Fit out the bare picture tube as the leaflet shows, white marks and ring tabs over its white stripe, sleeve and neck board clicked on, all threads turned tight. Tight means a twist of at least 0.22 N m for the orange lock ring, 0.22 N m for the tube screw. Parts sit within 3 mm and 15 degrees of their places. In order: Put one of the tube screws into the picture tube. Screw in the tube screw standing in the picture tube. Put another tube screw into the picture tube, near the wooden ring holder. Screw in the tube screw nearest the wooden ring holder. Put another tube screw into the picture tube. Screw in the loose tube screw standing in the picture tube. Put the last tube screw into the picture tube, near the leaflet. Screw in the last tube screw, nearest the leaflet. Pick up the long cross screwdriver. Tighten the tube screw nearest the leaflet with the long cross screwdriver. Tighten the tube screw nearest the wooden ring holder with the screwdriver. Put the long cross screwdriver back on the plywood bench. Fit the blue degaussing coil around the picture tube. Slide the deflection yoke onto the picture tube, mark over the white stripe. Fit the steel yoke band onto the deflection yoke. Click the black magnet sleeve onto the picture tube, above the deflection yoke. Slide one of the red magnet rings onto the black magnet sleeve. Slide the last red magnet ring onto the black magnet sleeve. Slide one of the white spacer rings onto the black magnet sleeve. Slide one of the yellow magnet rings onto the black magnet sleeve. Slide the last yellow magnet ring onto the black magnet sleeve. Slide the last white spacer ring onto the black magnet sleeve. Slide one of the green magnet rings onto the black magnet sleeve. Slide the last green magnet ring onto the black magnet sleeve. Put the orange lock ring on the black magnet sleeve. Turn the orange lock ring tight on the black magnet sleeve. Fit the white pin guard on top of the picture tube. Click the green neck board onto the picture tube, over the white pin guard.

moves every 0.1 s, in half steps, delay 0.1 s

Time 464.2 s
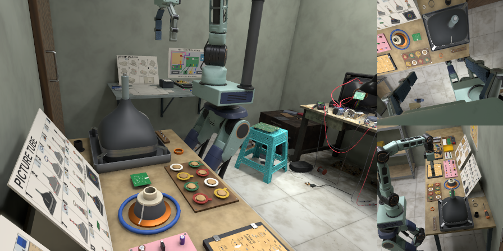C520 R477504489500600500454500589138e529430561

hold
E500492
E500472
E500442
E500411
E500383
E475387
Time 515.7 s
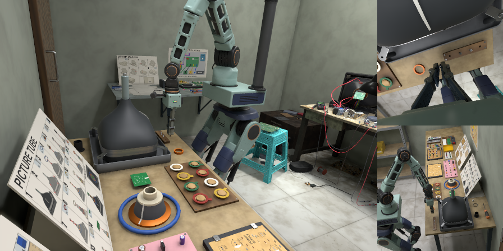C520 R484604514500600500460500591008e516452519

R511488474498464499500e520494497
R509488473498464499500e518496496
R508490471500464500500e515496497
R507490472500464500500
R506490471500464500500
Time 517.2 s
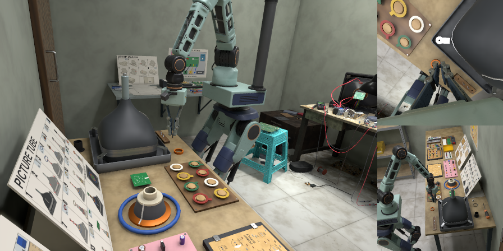C520 R488595490500600500401500510008e524450518

R492492471500464500500
R490494470498464499500e496506494
R490494470498464499500e495506493
R488494471500464500500e490506497
R485494472500464500500
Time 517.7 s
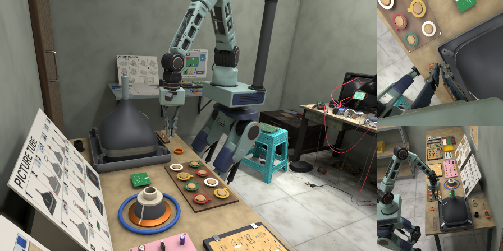C520 R486593482500600500403500475008e522451517

R485496472499466502500
R486500475499466502500
R486504479500470500500
R491502487498482499500
hold
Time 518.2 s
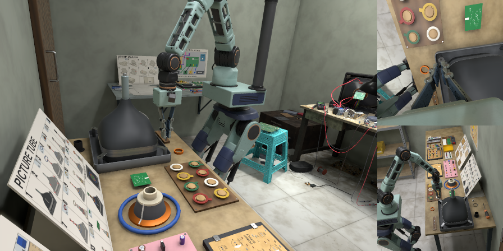C520 R482592475500600500416500445008e518454516

hold
hold
R500516500
R501528498
R501530498
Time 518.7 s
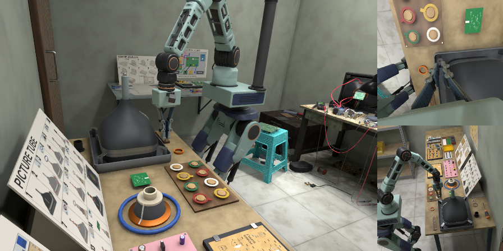C520 R482593474500600500418500443008e517455515

R502524501
R502520501
R500516500
hold
R500502500
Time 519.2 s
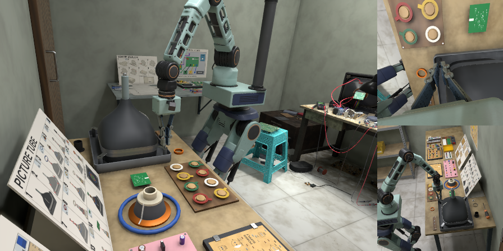C520 R482600474500600500418500443008e515458512

hold
hold
R500504500
R500508500
R500510500
R500508500502500501507
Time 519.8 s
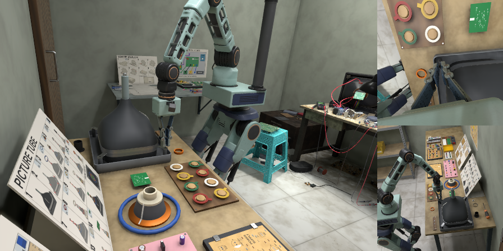C520 R482601474500600500418500443008e515459512

hold
hold
hold
hold
R500504500
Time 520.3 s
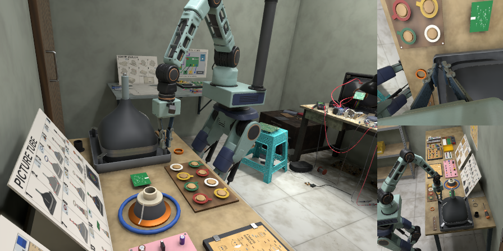C520 R482602474500600500418500443015e515460511

R500508500
hold
hold
hold
R500500500500500500492
R500500500500506500500
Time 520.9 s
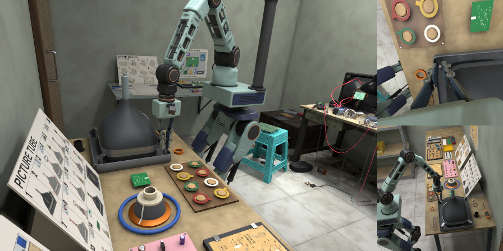C520 R482603474499600500418500443015e515460511

R500500500500546500500
R502500501500588500500
R502500501500604500500e534506477
R500500500500608500497
R500500500500608500500
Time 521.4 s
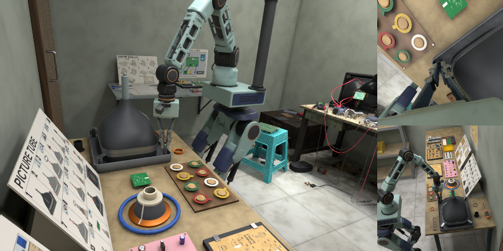C520 R482603474500600500400500505008e519461508

R500500500500608500500
R500500500502608501500e540514473
R500500500502608501500
R500500500500606500500
R500500500500606500500e537518476
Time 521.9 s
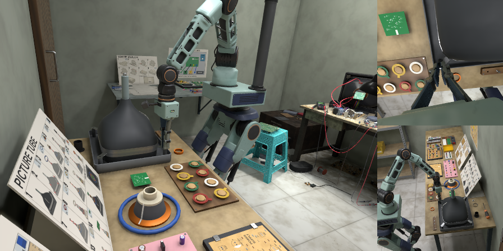C520 R482603474500600500454500589008e529464501

R500500500502606501500
R500500500502606501500
R500500500502608501500
R500500500502608501500
R502500501502608501500e538526479
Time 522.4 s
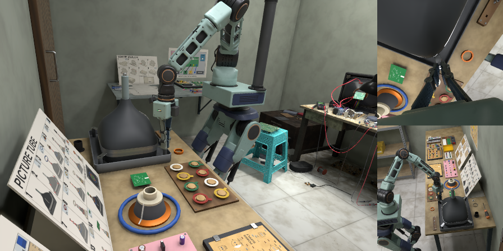C520 R482603474500600500552500585008e538469495

R502500501502610501500
R502498501502608501500
R502498501502600501500
R502498501502562501500e521516490
hold
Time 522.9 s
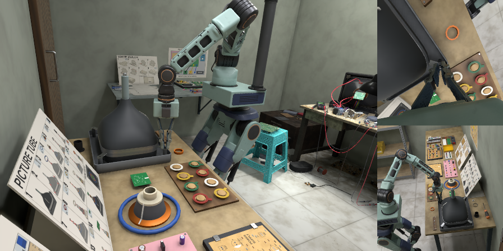C520 R482603474500600500600500505008e546476491

R502498501500502500500
hold
R502498501500490500507
R502498501500452500500
R500500500500412500500e480480512
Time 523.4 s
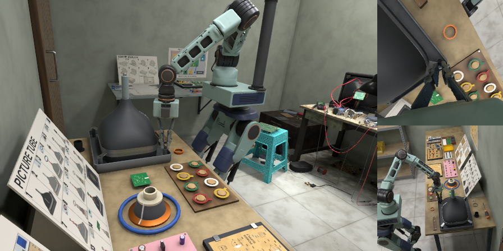C520 R482603474500600500600500509014e547477490

R499500502500394500500
R500500500500388500500e471476517
R500500500500390500500
R500500500498390499500
R500500500499392497500e469480518
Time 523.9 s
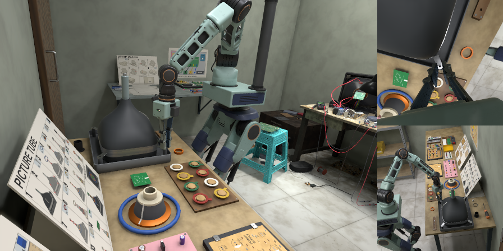C520 R482603474500600500546500589015e540470494

R500500500500390500500
R500500500500390500500
R500500500500392500500
R498500499500390500500
R500500500501390498500
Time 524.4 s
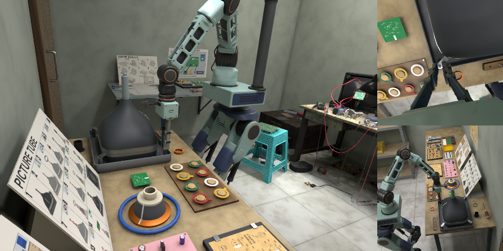C520 R482603474499600500446500584015e530465500

R500500500501390498500e467488521
R500500500498392499500
R500500500498392499500
R499500502498392499500e467492521
R500500500500392500500
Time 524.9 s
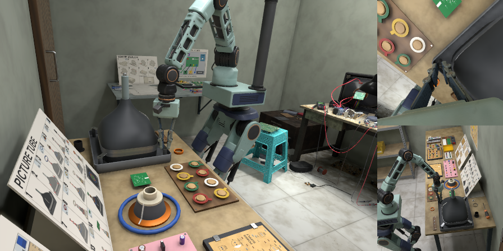C520 R482603474500600500400500494015e520461507

R500500500500392500500
R500500500501390498500
R500500500501392498500
R500500500500392500500
R500500500498390499500
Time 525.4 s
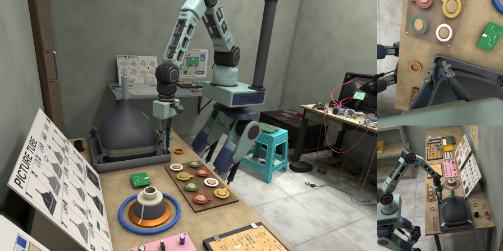C520 R482603474500600501455501411015e511460513

R500500500498392499500e470502523
R499500502500408500492
R500500500500484500500
R500500500500568500500
R500500500500604500500
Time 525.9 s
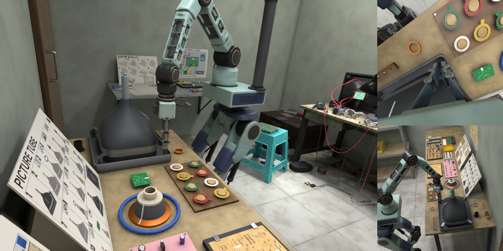C520 R482603474500600500509500400009e505460518

R500500500500610500500
R500500500502612501497e539500473
R500500500502610501500
R502500501502608501500
R502500501500610500500e539506473
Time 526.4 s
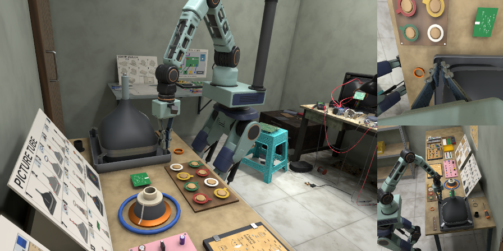C520 R482603474500600500418500443008e513460512

R502500501500608500500
R502500501502608501500
R502500501502608501500
R502500501502608501500
R502500501502608501500
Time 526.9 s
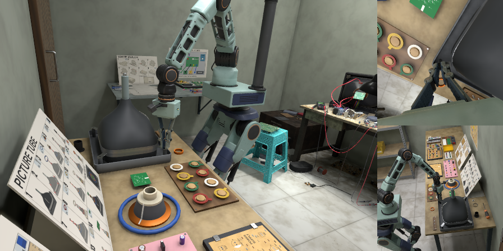C520 R482603474500600500409500542008e523462505

R502500501500610500500e540516473
R502500501500610500500
R502500501503610499500
R502500501503608499500
R502500501502608501500
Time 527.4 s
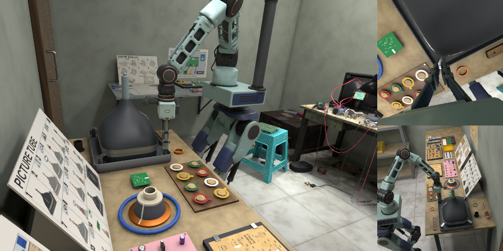C520 R482603474500600500492500600008e533466498

R502500501502608501500e538524479
R502500501502608501500
R502500501502608501500
R502500501500610500500e532526481
R502500501500610500500
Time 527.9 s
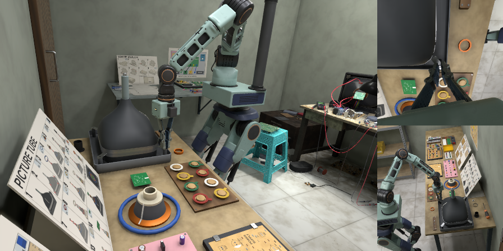C520 R482603474500600500582500558008e542472493

R502500501502602501500
R502500501502562501500
hold
hold
hold
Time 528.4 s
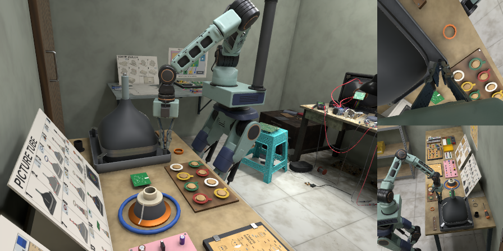C520 R482603474500600500600500501008e547477490

R502500501500452500507e491492504
R502500501500406500500
R500500500500392500500
R498500499500390500500
R498500499500390500500e471478517
